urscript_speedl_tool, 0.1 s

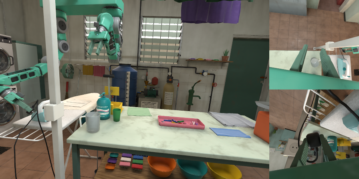R -618 311 762, 71 69 14, -48 32 81, 35. L -227 -47 726, -15 85 -50, -96 0 29, 40. Base. Camera 488, 1 18 98, 100 -5 0

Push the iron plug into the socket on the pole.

speedl(in_tool([-0.009, -0.042, 0.001, 0.28, -0.38, 0.56]), a=5) # right
rq_move(254) # right
speedl(in_tool([0.000, 0.000, 0.000, 0.00, 0.00, 0.00]), a=5) # left
rq_move(158) # left
set_base([0.000, 0.000, 0.00])
